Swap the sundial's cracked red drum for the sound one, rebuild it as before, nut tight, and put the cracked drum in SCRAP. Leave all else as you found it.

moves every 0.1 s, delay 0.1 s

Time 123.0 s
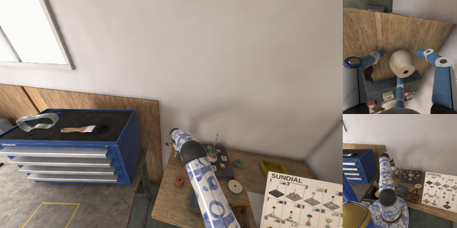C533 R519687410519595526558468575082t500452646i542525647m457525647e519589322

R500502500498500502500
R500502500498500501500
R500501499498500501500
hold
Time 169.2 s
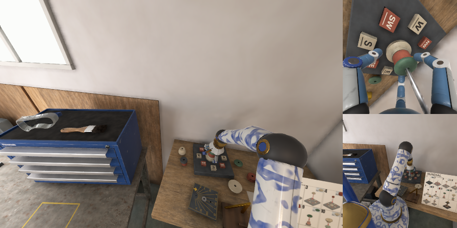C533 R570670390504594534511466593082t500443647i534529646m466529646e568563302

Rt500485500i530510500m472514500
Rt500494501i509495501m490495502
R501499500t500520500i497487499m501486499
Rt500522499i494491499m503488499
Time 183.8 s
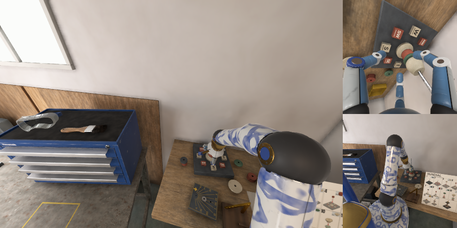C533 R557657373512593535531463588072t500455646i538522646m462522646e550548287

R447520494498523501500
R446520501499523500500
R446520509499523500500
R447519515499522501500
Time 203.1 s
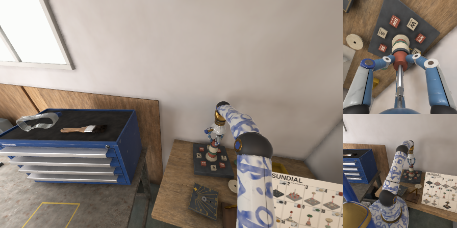C533 R571645394501600500511500599029t500479646i520512646m479512647e560572314

Rt500498500i502501500m499501500
Rt500498500i502501500m499501500
Rt500493500i505503500m496503500
Rt500492500i506503500m494504499
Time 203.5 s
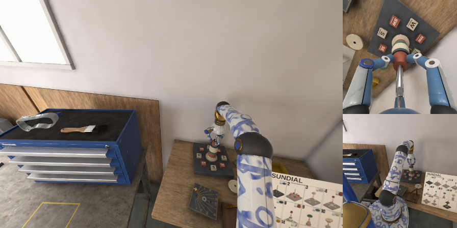C533 R571645394501600500511500599035t500476646i522513646m477513647e560572314

Rt500493500
R500500500m497502500
hold
hold
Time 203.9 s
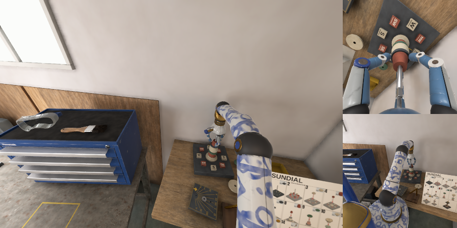C533 R570645394501600500511500599048t500468646i528516646m472516647e560572314

Rm501500500
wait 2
R500488500
R500475500t500497500i503502500m497501500
R500460499500502500500t500491500i508504500m492504500
R501449498500504500500t500487500i511506500m489506500
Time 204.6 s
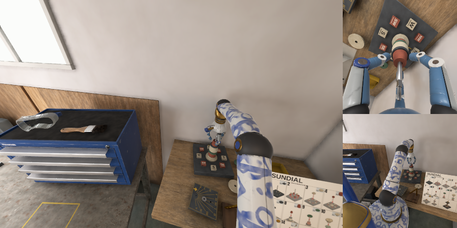C533 R570638394501600500511499599051t500467646i529517646m471517647e559571313

R503443496500506500500
R507444494500507500500
R517459487500508500500
R528478480499509500500
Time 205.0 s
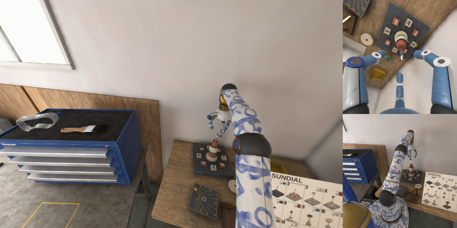C533 R573615392501600501520499598073t500455646i538522646m462522647e559570313

R533508478499509501500
R532535481499509501500
R529549485499510500500
R527553488500510500500
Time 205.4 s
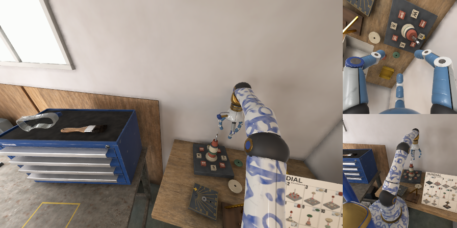C533 R586622384500600500533500594073t500455646i539522646m461522647e565564305

R526553491500509500500
R525554493500509500500
R525554495501509500500
R526553497501509500500
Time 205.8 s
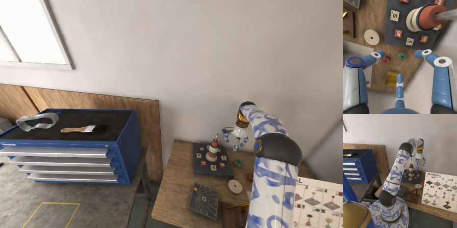C533 R597645380500600499546501589074t500455646i539522646m461522647e571567306

R527553500500509499500
R527552503500508499500
R529549508501507500500
R529544511501505500500
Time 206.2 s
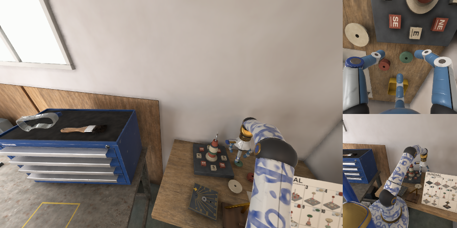C533 R609668380500600499557501582074t500455646i539522646m461522647e578580312

R523532511501503499500
R515519510501502499500
R508507506
R503502502
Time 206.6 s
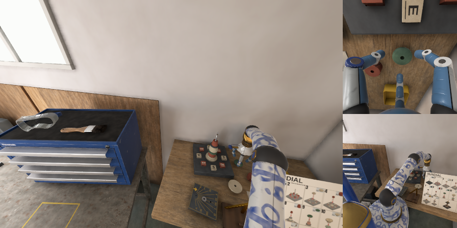C533 R617680385500600500561500579074t500455646i539522646m461522647e582591316

R500500500500500500500
hold
hold
hold
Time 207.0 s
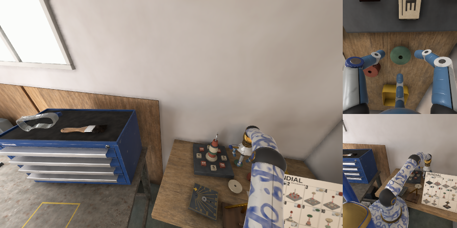C533 R618680385500600500561500579074t500455646i539522646m461522647e582592316

hold
hold
R499507501
R499514502
R499518502
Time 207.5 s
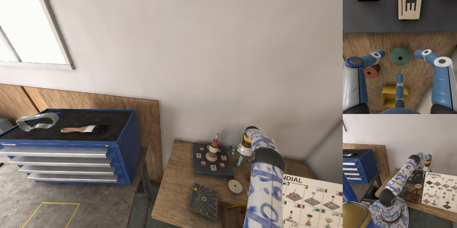C533 R617683385500600500561500579074t500455646i539522646m461522647e582593317

R500517501
R500510500
R500503500
hold
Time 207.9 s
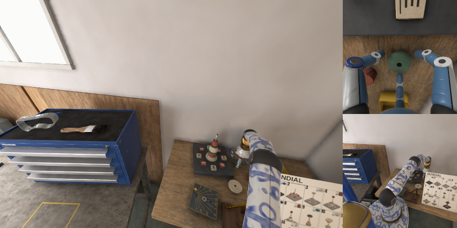C533 R617688386500600500561500579074t500455646i539522646m461522647e582596318

Rt500503500i498499500m502499500
R500500500t500508500i493496500m507496500
Rt500512500i490494500m510494500
Rt500511500i490494500m510494500
Rt500503499i496498499m505497499
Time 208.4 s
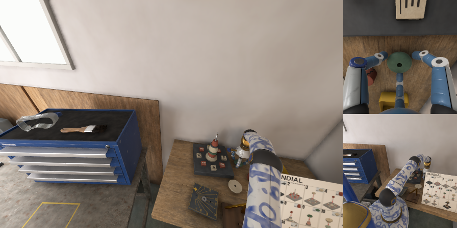C533 R617688386500600500561500579055t500465647i531517646m469518647e582596318

Rt500506498i492495498m509495497
Rt500511496i486492495m515491494
Rt500513496i485492495m516491494
Rm515491495
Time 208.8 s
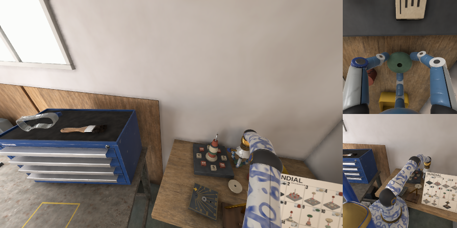C533 R617688386500600500561500579052t500466646i529516646m470517646e582596318

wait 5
R500499500
hold
hold
R500494499
R499487499
R499474500500498500500
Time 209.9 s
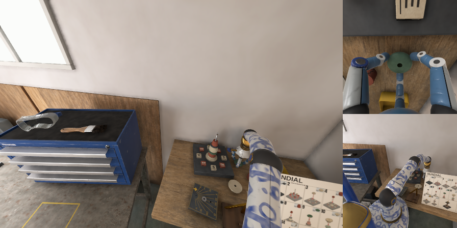C533 R617686385500600500561500579052t500466646i529517646m470517646e582594317

R497461501500495500500
R494450501501493500500
R490445501500491500500
R486444501500490500500t500511497m514490495
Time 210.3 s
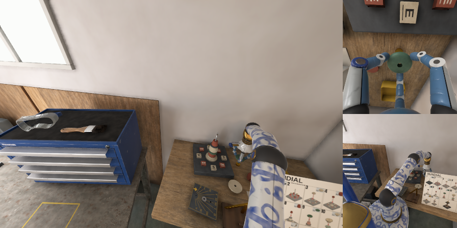C533 R615669386500600501555499584052t500466646i529517646m470517646e579585314

R483445503500489500500
R479447504500488500500
R476448504500487500500
R472450505500487500500
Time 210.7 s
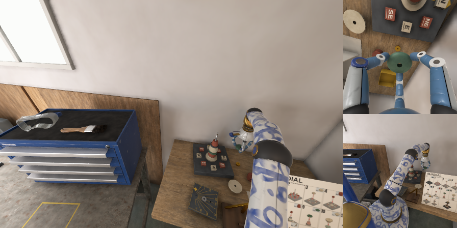C533 R608645387501600502540498592052t500466646i529517646m470517646e574576311

R469452506500487500500
R466456506500488500500
R462458507500489500500
R458463507501491500500
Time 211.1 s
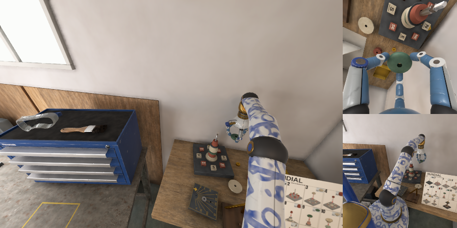C533 R594625390501600502522498598052t500466646i529517646m470517646e567573312

R458472508500492500500
R467483506500495500500
R478493504500497500500
R489497501
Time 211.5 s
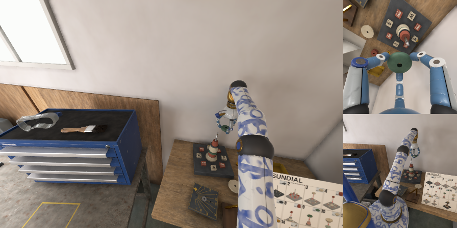C533 R578615393501600503512497599052t500466646i529517646m470517646e561572314

hold
Ri487491495
hold
hold
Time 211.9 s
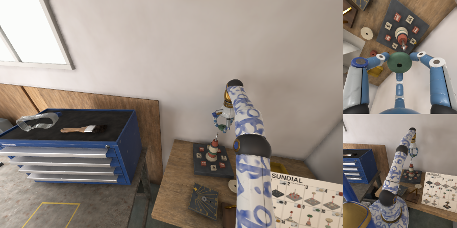C533 R576614393501600503511497599052t500466646i529516646m470517646e560572314

R496504501
R491507503499500500500
R487509504498500500500
R487512504497500500500
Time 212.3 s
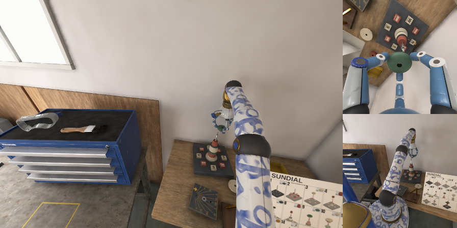C533 R574616394501600502511498599052t500466646i529516646m470516646e559574315

R492514502
R497515501
R500515500
R500516500
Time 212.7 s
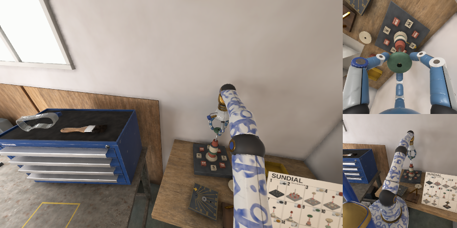C533 R571623395501600500511500599052t500466646i529516646m470516646e558574316

R500516500
R500517500
R500524500
R500531500e506500499
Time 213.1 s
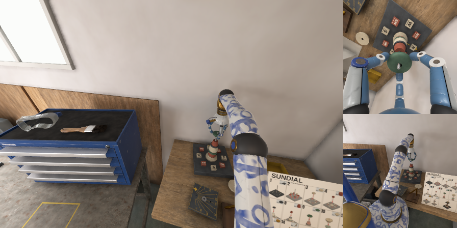C533 R571631395501600500511500599052t500465646i529516646m470516646e558572315

R500527500
R500516500t500509498i490494497m511494497
R500507500t500503499i497498499m504498499
Rt500499500i501500500m499500500
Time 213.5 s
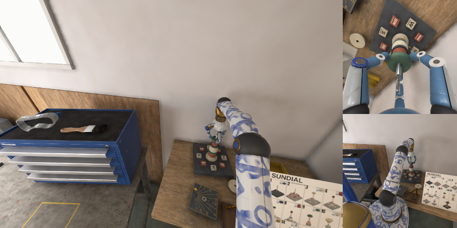C533 R571640395501600500511500599052t500465646i529516646m470516646e560573314

Rt500499500i501501500m499501500
Rt500498500i501501500m498501500
Rt500498500i502501500m498501500
Rt500494500i506504500m495503500
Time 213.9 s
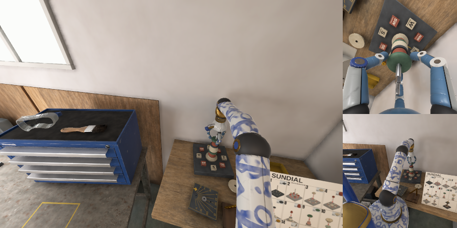C533 R571640395501600500511500599057t500463646i531517646m468517646e560573314

hold
Rm496503500
Ri503502500
Ri502501501
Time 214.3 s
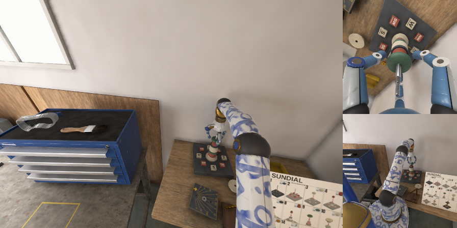C533 R571640395501600500511500599069t500457646i537521646m463521646e560573314

Ri501501501
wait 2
R500490500
R500478499t500497500i502502500m497502500
R499462495t500491500i507505500m493505500
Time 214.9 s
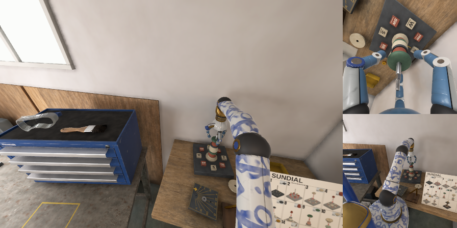C533 R571636395501600500511500599070t500457646i537521647m462521646e559572314

R499452487t500490500i508505500m492505500
R501463468i507504500
R503486451
R505511446499501501500
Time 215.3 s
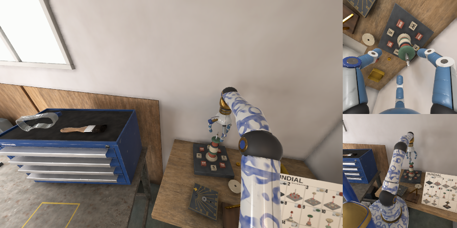C533 R571622382501600500511500599089t500447646i545526647m455526646e559559302

R507530450
R511543455
R513547458
R515550464
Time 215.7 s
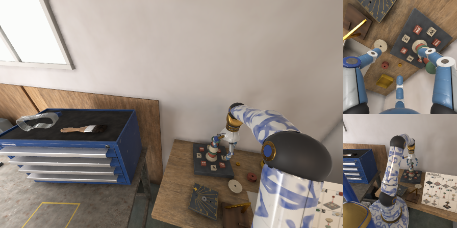C533 R575639363500600500512500599089t500447646i546527647m455526646e559549287

R518552468500501501500
R520553471
R522552474
R524552479
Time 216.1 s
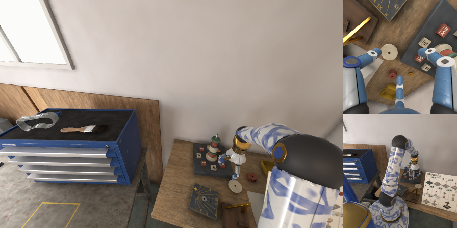C533 R584661350500600500513500599089t500447646i546527647m455526646e564550287

R525549483
R520538488
R513525493
R506512496
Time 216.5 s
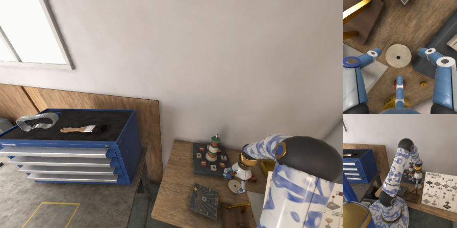C533 R592678345499600500513500599090t500447646i546527647m455526646e571556293

hold
R501500500
hold
hold
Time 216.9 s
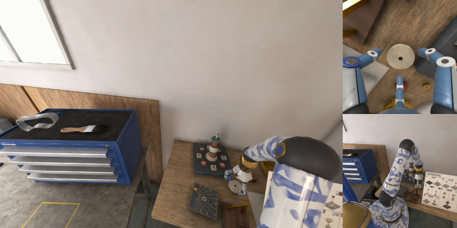C533 R593679344500600500513500599090t500447646i546527647m455526646e572557293

hold
R499505501500501500500
R499511502
R500514502
R500513501
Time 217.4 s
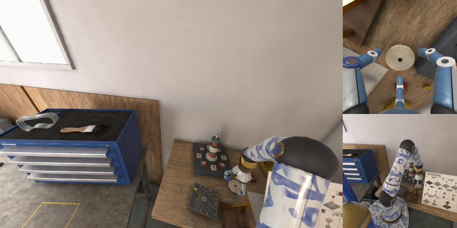C533 R593682345500600500514500599090t500447646i546527647m455526646e572559295

R500509500
hold
hold
Rt500503500i498498500m503499500
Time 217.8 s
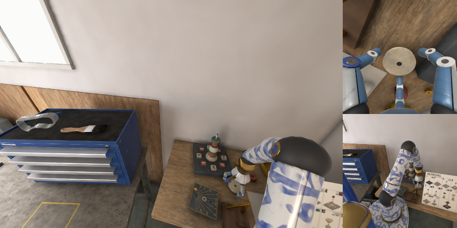C533 R593685345500600500514500599090t500447646i546527647m455526646e573560297

Rt500509500i493496500m508496500
Rt500513500i490494500m511494500
Rt500512500i490494500m510494500
Rt500501500i498499500m501499500
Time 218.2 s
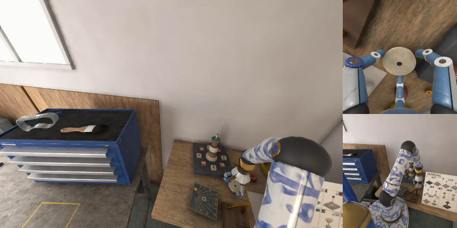C533 R593685345500600500514500599071t500457647i538522647m463522646e573560296

Rt500505499i492496498m508495499
Rt500512497i483490495m517490495
Rt500518496i477487493m523486493
Rm522487493
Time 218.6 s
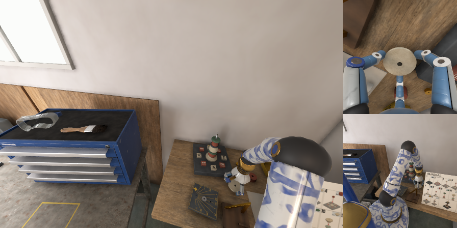C533 R593685345500600500514500599068t500457646i536521646m464521646e573560296

Rt500517496i479488494
hold
Ri480487494m522488493
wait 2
R500495499
R500487500
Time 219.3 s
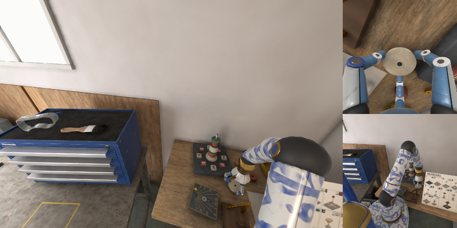C533 R593685345500600500514500599068t500458646i536521646m464520646e573560296

R499473501
R499460501
R499450503501500500500
R498446505
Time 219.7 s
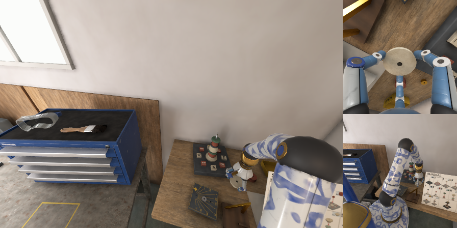C533 R592669346500600501514499599068t500458646i536521646m464520646e569553289

R497443509501500499500
R496444512501499499500
R495444516501499500500
R494447520
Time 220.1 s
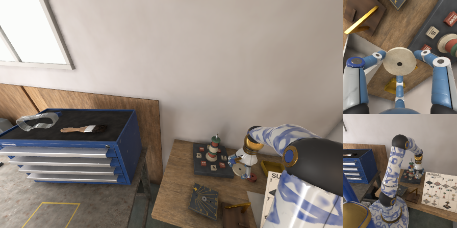C533 R591645351501600503513497599068t500458646i536521646m464520646e562547281

R492449524501500500500
R490452528502500500500
R489455533502499499500
R488459537502499499500
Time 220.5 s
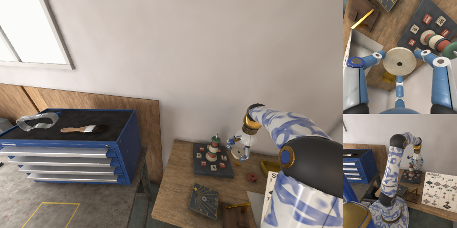C533 R587624363501600505512495599068t500458646i536521646m464520646e561548284

R487464542
R485470545501500500500
R484477548502500500500
R485484547
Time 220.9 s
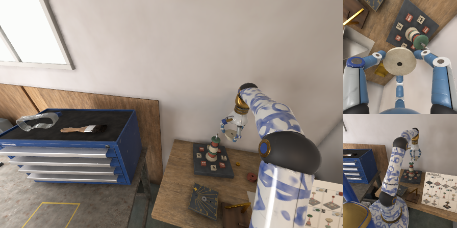C533 R581611381501600506512494599068t500458646i536521646m464520646e561557299

R488491537
R492498524
R496499511
hold
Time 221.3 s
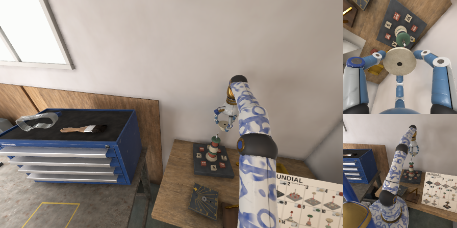C533 R577608392501600507512493599068t500458646i536521646m464520646e560570312

hold
R500500500
hold
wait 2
R496503501500499499500
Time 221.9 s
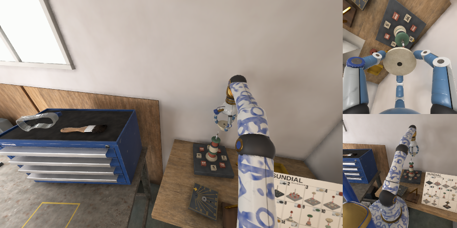C533 R577608393501600507512493599068t500458646i536521646m464520646e560570312

R491507503499499499500
R486510504
R486512505498500499500
R491513503497500500500
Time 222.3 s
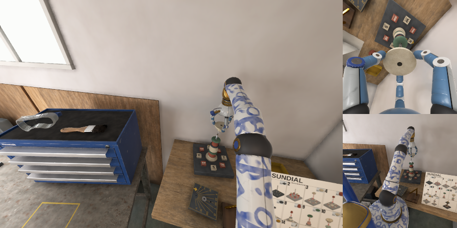C533 R572613394503600505511495599068t500458646i536521646m464520646e557571313

R497515502497500501500
R501516501497500501500
R501516500
R500516501498500500500
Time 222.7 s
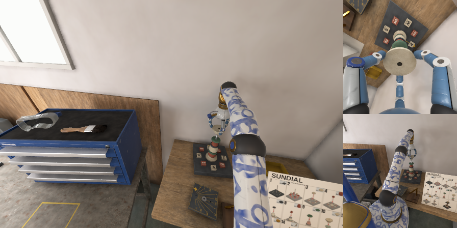C533 R571620395502600501511499599068t500458646i537521646m464520646e558574315

R500515500498500500500
R500520501
R500522501
R500517500
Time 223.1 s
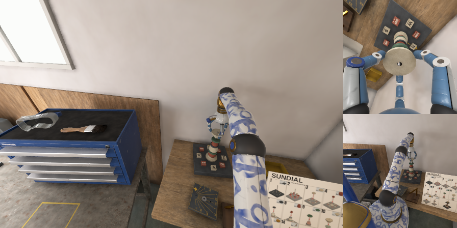C533 R571628395502600499511501599068t500457646i536520646m464520646e558574316

R500511501t500513497i485490496m516491495
R500505501t500505499i495497499m506497499
Rt500499500i501500500m500501500
Rt500499500i501501500m499501500
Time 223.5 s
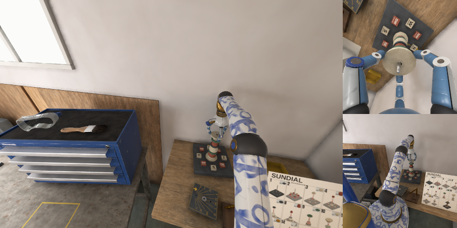C533 R571631395501600499511501599070t500456646i537520646m463520646e558573315

Rt500499500i501501500m499501500
Rt500499500i502502500m498501500
Rt500495500i505503500m494504500
Rt500493500i506504500m494504500
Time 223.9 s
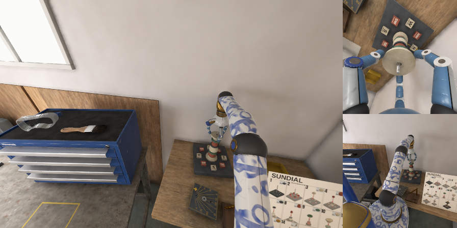C533 R571631395502600499511501599075t500453646i539522646m461522646e558573315

hold
Rt500498500
Rt500501500
hold
Rm499501501
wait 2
R500494500t500495501i505503501m496503500
